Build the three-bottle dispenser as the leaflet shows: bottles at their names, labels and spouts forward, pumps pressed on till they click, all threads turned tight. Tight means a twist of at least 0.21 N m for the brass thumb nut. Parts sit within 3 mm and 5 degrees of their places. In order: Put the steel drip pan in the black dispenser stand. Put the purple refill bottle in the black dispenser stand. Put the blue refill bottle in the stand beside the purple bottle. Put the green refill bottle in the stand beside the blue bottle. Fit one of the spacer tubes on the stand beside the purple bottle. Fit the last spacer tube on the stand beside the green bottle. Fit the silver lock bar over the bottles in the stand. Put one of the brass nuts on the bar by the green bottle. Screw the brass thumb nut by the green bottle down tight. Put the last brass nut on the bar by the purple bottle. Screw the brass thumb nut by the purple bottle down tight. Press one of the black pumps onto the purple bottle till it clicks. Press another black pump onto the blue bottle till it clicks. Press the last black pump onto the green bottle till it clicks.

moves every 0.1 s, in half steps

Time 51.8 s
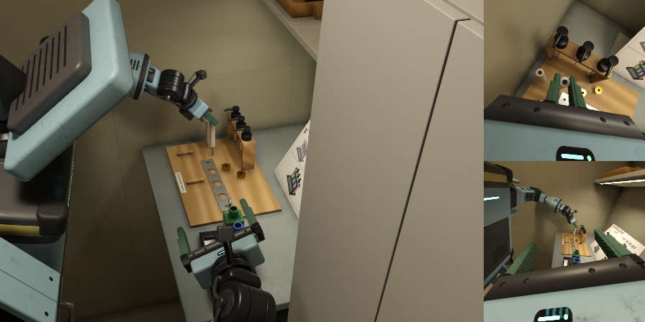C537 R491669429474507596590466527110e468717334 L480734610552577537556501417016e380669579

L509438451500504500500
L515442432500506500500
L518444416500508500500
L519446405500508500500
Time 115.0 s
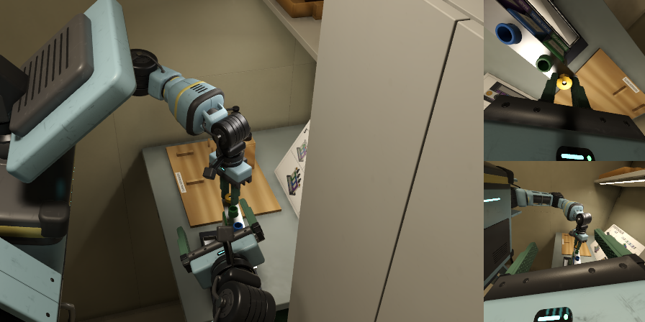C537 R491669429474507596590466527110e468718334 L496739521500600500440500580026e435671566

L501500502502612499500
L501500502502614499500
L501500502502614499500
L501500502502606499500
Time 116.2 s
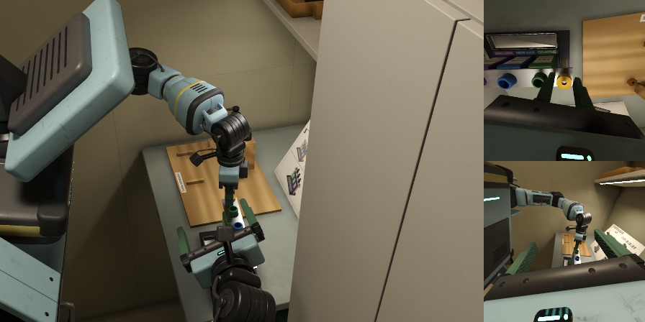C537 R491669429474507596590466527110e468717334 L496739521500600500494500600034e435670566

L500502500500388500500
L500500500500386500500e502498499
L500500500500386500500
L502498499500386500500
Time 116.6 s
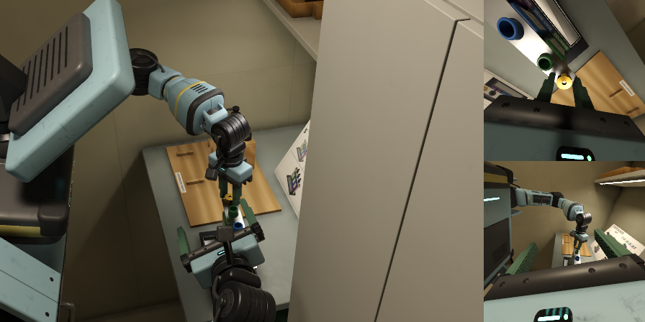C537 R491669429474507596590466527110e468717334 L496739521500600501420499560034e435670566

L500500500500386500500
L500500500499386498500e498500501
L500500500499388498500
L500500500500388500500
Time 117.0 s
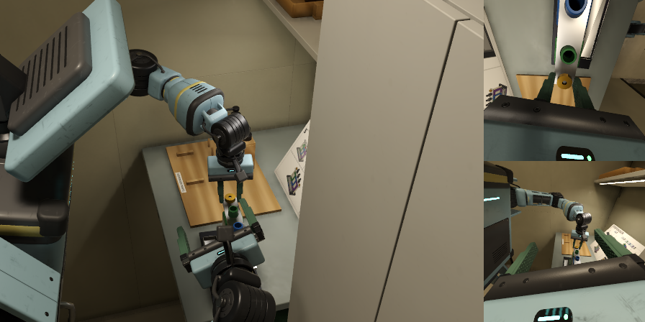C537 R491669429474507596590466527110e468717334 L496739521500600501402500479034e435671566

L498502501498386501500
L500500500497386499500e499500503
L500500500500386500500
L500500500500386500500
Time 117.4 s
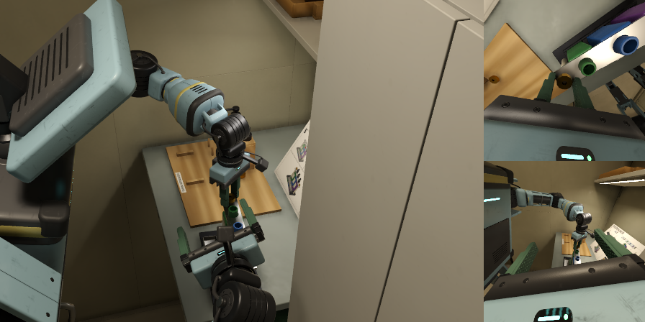C537 R491669429474507596590466527110e468718334 L496739521499600500444500417034e435672566

L502498499500386500500
L500500500500386500500e500500500
L500500500500388500500
L500500500500388500500
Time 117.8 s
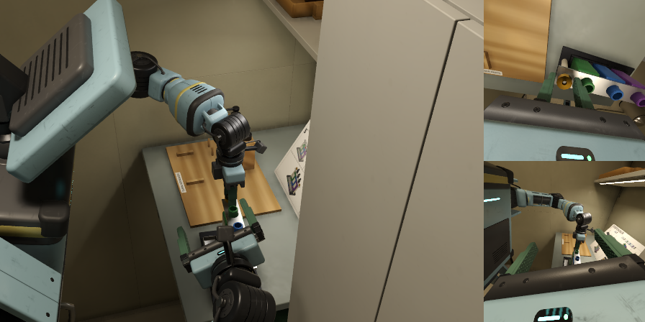C537 R491669429474507596590466527110e468718334 L496739521500600500527501404034e435672566

L500502500500386500500
L500500500500386500500e498500501
L500500500500386500500
L500500500500386500500
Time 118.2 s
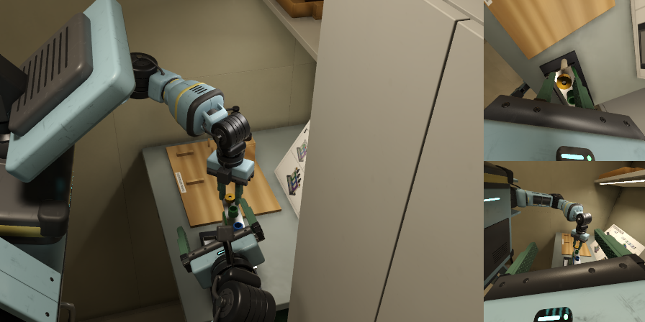C537 R491669429474507596590466527110e468717334 L496739521500600500595501468034e435673566

L500502500500386500500
L500500500499386498500e498498501
L500498500499402498466
L500498500500482500500
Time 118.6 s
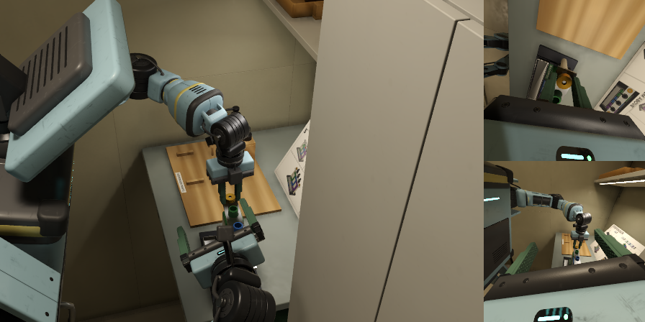C537 R491669429474507596590466527110e468717334 L496739521500600500592500539028e435673566

L500502500501568502500
L500502500501608502500
L500502500500614500500
L500502500500614500500e501492502
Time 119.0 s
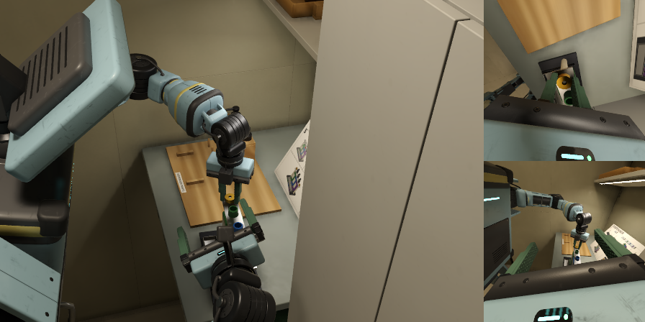C537 R491669429474507596590466527110e468717334 L496739521500600500593500462027e435674566

L500502500500614500500
L500502500500614500500
L500502500500614500500
L500502500502614499500e502494499
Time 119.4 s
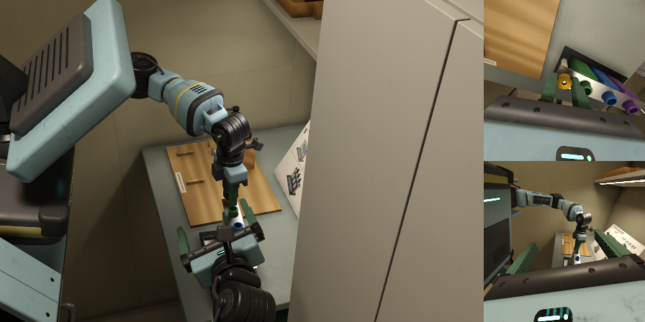C537 R491669429474507596590466527110e468718334 L496739521500600500531500405027e435673566

L500502500502614499500
L500502500500614500500
L500502500501614502500
L500502500502614499500e502494499
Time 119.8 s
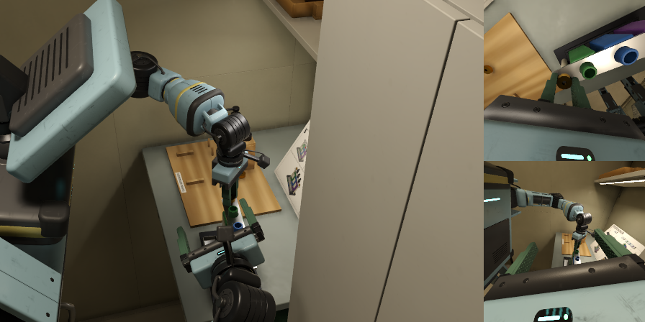C537 R491669429474507596590466527110e468718334 L496739521500600500448500415027e435672566

L500502500500614500500
L500502500500614500500
L501502502502612499500
L501502502502612499500e500494500
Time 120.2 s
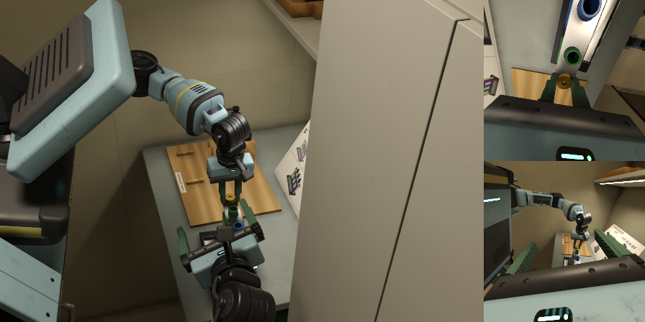C537 R491669429474507596590466527110e468718334 L496739521500600500401500484027e435672566

L501502502500614500500
L501502502500614500500
L501502502502614499500
L501502502502614499500e500494500
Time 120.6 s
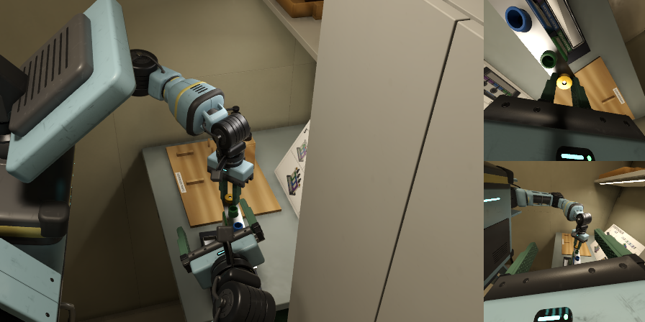C537 R491669429474507596590466527110e468718334 L496739521500600500417500556027e435671566

L501502502500614500500
L501502502500614500500
L501502502502614499500
L501502502502614499500e502494499
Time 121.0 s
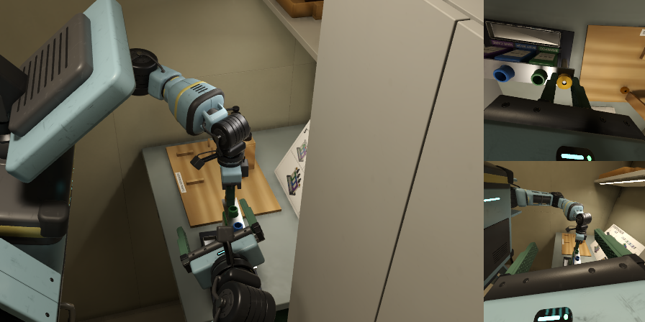C537 R491669429474507596590466527110e468718334 L496739521500600500500500600027e435670566

L500502500500606500500
L500502500500566500500
hold
hold
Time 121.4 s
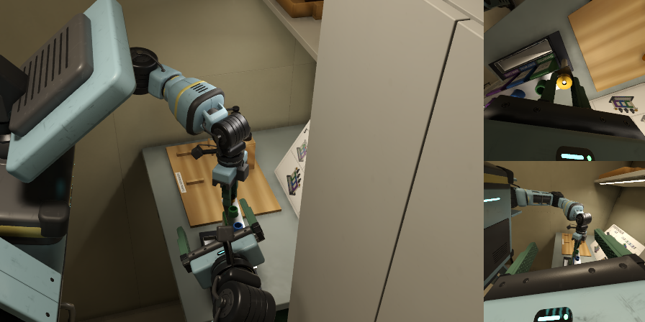C537 R491669429474507596590466527110e468718334 L496739521500600500539500592027e435670566

hold
L500502500500452500510
L500502500500404500507
L500500500500386500500
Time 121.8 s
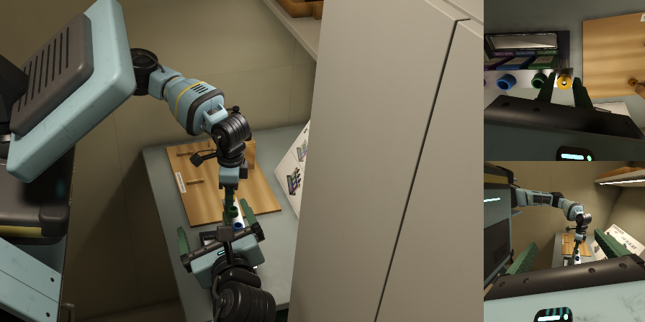C537 R491669429474507596590466527110e468718334 L496740521500600500494500600034e435670566

L500500500500386500500e500496500
L500500500500386500500
L502498499500386500500
L500500500500388500500
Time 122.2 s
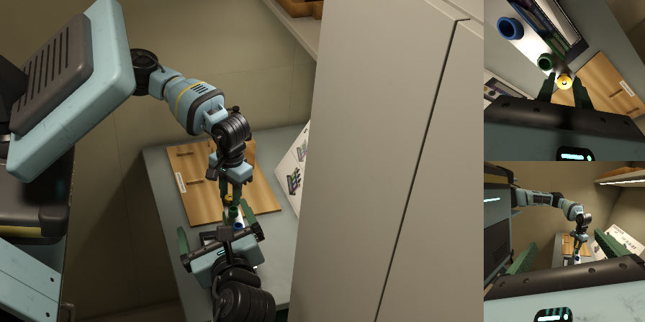C537 R491669429474507596590466527110e468718334 L496739521499600500420499560034e436670566

L500500500500388500500
L500500500500386500500e498498501
L500500500499386498500
L500500500499386498500
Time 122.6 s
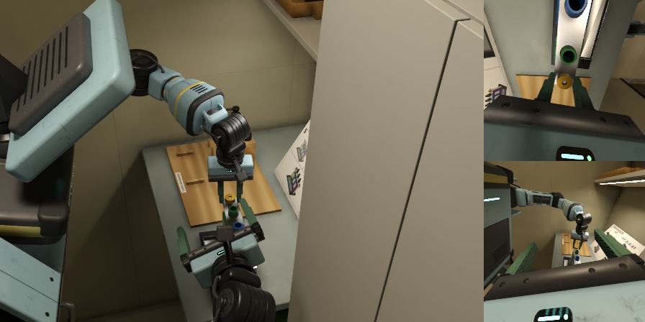C537 R491669429474507596590466527110e468717334 L496739521500600500401500489034e435671566

L500502500500386500500
L500500500500386500500e502500499
L500500500500386500500
L500500500498388501500
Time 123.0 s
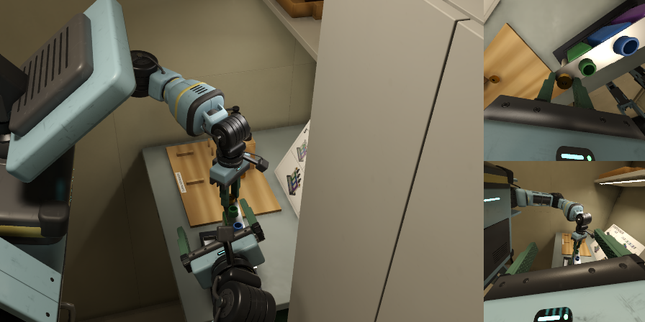C537 R491669429474507596590466527110e468718334 L496739521500600501453500412034e435672566

L500500500498388501500
L500500500500386500500e500500500
L500500500502386499500
L500500500500388500500
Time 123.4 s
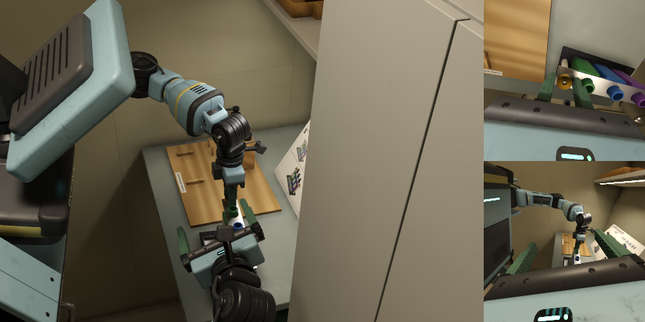C537 R491669429474507596590466527110e468718334 L496739521500600501537501407034e435672566

L500502500500386500500
L500500500500386500500e500500500
L500500500500386500500
L500500500500386500500
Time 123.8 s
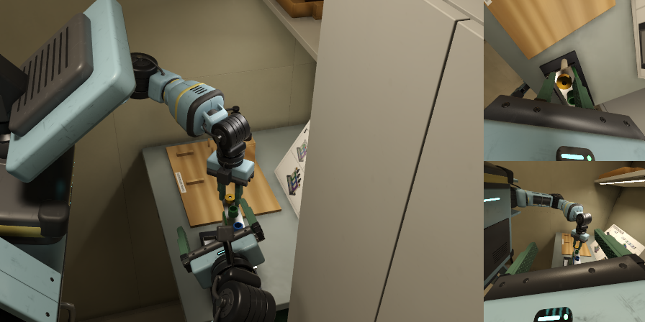C537 R491669429474507596590466527110e468718334 L496739521499600500595501468034e435673566

L500500500500386500500
L500500500500388500500e498500501
L500500500499404498466
L500500500500482500500
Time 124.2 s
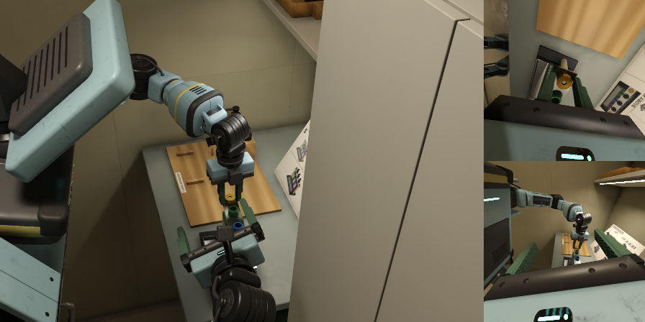C537 R491669429474507596590466527110e468717334 L496739521500600500593500537033e435674566

L500502500500568500500
L500500500500606500500
L500500500500614500500e502492499
L500500500500614500500
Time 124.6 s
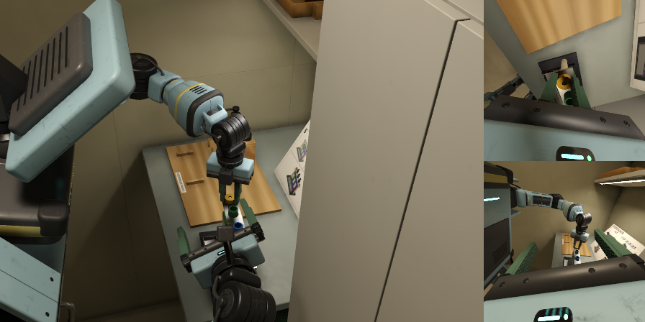C537 R491669429474507596590466527110e468717334 L496740521500600500592500462026e435673566

L500500500502614499500
L500500500502614499500
L500500500500614500500e502494499
L500500500500614500500
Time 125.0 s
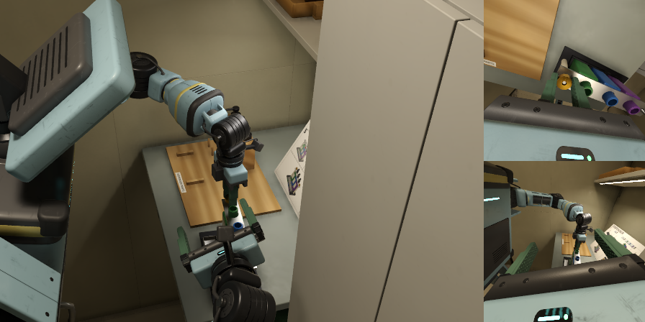C537 R491669429474507596590466527110e468717334 L496740521500600500531500405026e435673566

L500500500502612499500
L498500501502614499500
L498500501502614499500e502492499
L498500501503614501500
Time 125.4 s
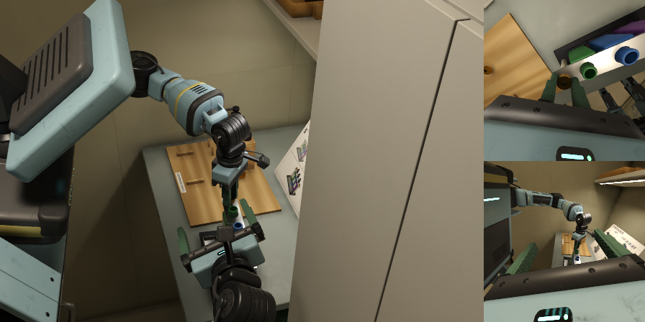C537 R491669429474507596590466527110e468717334 L496740521500600500457500410026e435672566

L498500501503614501500
L500500500500614500500
L500500500500612500500
L501500502500614500500e500492500
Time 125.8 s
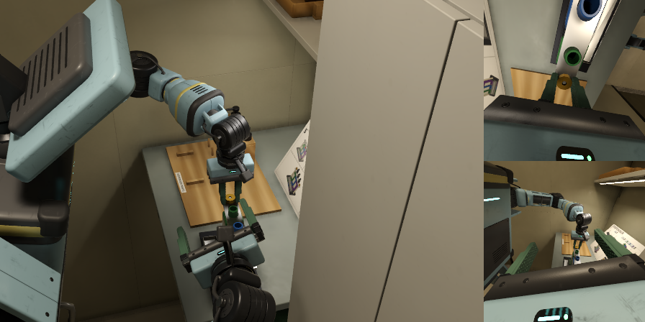C537 R491669429474507596590466527110e468717334 L496740521500600500401500484026e435672566

L501500502500614500500
L501500502502612499500
L501500502502612499500
L501500502500614500500
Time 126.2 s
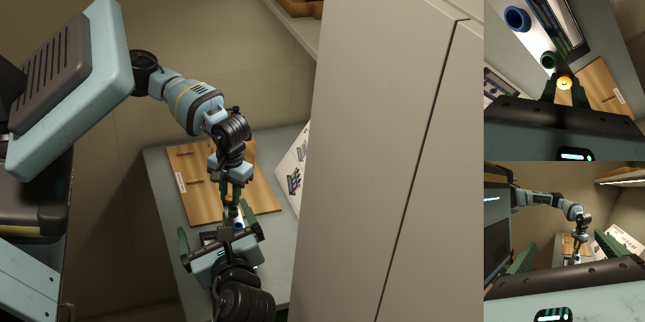C537 R491669429474507596590466527110e468717334 L496740521500600500424500565026e435671566

L501500502500614500500e502492499
L501500502500614500500
L501500502500614500500
L501500502502614499500
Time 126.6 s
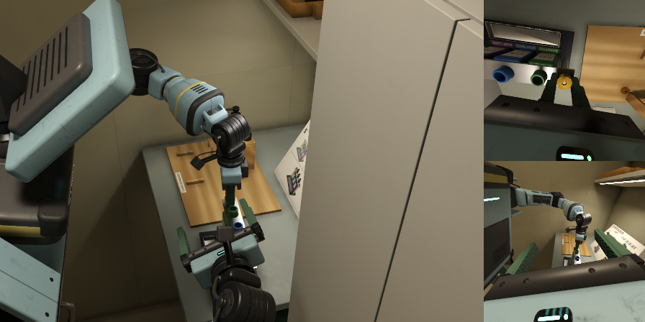C537 R491669429474507596590466527110e468717334 L496740521500600500500500600026e435670566

L500500500502606499500
L500500500500566500500e502492499
hold
L500500500502504499500
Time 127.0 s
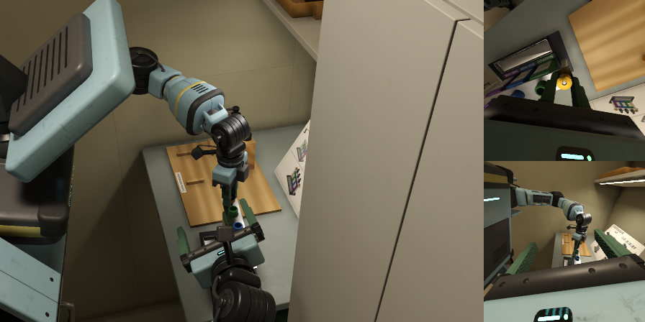C537 R491669429474507596590466527110e468718334 L496740521500600500539500592026e436669566

hold
hold
L500500500500452500510
L500500500500404500508
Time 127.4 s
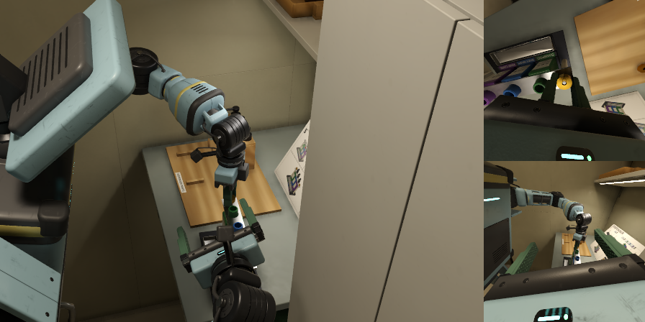C537 R491669429474507596590466527110e468717334 L496740521500600500526500597026e436670566

L500500500500388500500
L500500500500386500500
L500500500500386500500e500498500
L500500500500386500500
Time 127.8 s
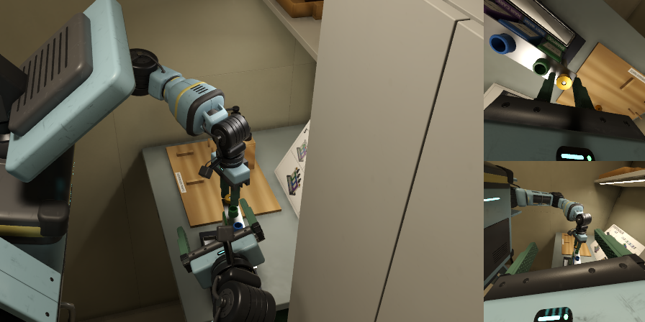C537 R491669429474507596590466527110e468717334 L496740521500600500435499576034e435670566

L502500499500386500500
L500502500500386500500
L500500500499386498500e498500501
L500500500499386498500
